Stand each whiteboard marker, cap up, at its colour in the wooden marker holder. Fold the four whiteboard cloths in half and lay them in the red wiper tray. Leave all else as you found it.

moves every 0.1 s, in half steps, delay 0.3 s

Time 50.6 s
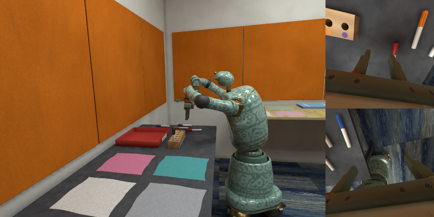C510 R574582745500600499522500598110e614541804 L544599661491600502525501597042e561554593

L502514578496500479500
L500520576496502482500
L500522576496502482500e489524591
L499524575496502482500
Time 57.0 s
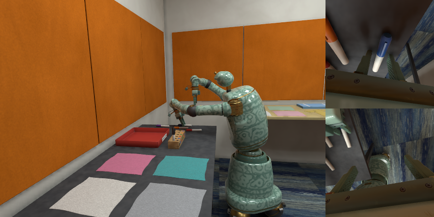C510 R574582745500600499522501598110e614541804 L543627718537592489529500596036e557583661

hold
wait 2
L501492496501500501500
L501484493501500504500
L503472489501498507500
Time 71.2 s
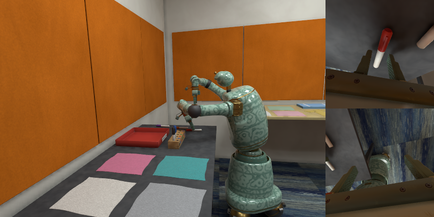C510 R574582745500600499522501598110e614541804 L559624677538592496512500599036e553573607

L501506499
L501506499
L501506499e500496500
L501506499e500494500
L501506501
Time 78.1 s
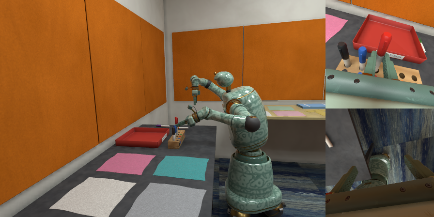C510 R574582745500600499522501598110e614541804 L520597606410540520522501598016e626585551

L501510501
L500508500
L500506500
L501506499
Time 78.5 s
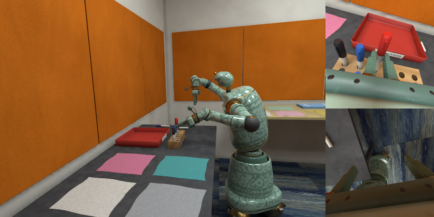C510 R574582745500600499522501598110e614541804 L520599607410539520522501598016e626585551

L503508500
L501508501
L500508500
L501510499
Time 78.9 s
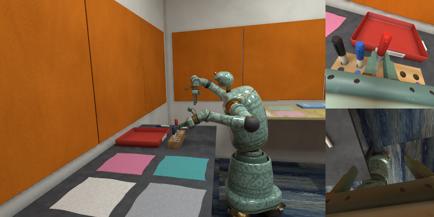C510 R574582745500600499522501598110e614541804 L520601607410540520522501598016e626585551

L501510499
L500510500
L501510501
L501510501
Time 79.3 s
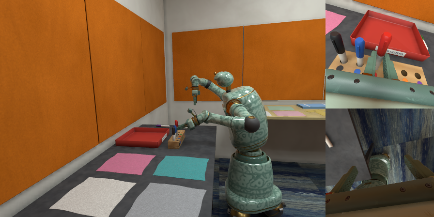C510 R574582745500600499522501598110e614541804 L520603607410540520522501598016e626585551

L503510500
L501510499
L500510500
L500510500
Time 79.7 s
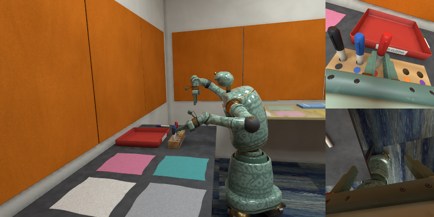C510 R574582745500600499522501598110e614541804 L520606607410540520522501598016e626586551

L501508501
L503508500
L501508499
L500506500
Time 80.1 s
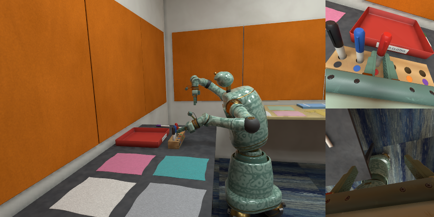C510 R574582745500600499522501598110e614541804 L520608607410540520522501598016e626586551

L500498500
hold
hold
hold
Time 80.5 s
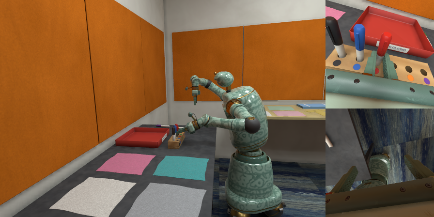C510 R574582745500600499522501598110e614541804 L520609607410539520522501598016e627587551

hold
hold
L501500499501500501513
hold
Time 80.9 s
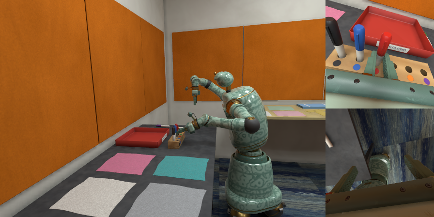C510 R574582745500600499522501598110e614541804 L520609607410540520522501598016e626587551

L500498500500500500500
hold
hold
hold
L507496499500500497500
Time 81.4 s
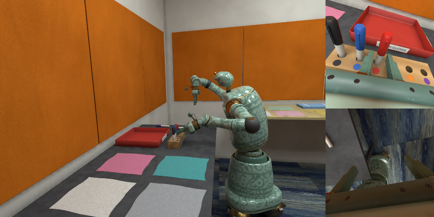C510 R574582745500600499522501598110e614541804 L520609607410539520522500598029e627587551

L514494497499500496500
L523490494499500490500
L530484493499500484500
L533478493496500479500e508500500
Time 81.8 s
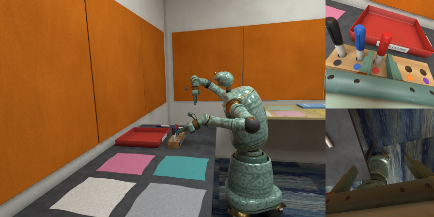C510 R574582745500600499522501598110e614541804 L520609607411541520522500598029e627587551

L530476496493502473500
L523476503491506472500
L517478508491508472504
L514476514491508472500
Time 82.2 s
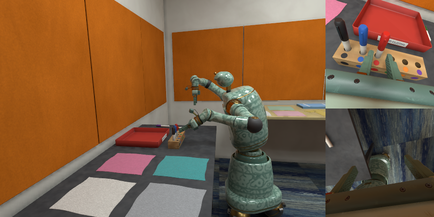C510 R574582745500600499522501598110e614541804 L527605605417553519522500598029e630586551

L514478517493510473503
L514478520493512473500
L514478523491514475504
L517480525491518477500
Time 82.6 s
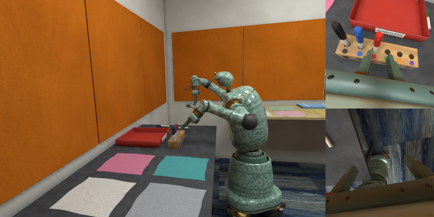C510 R574582745500600499522501598110e614541804 L531600608432570520528500596036e623582551

L518482527493520479500
L520482525493522482500
L520484525490524484505
L521486524490524487500
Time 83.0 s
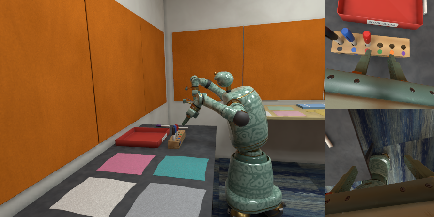C510 R574582745500600499522501598110e614541804 L534595613448583522540500592040e612577552

L521486524491526489500
L520488523491526489500
L520488520490526490504
L518490518490526493500
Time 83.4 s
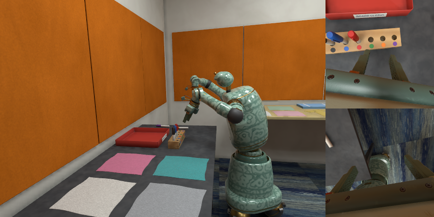C510 R574582745500600499522501598110e614541804 L539592618463589524556501583045e604572554

L518490518490526493500
L518490518490528493500
L517492517490528493504
L518494516492526494500
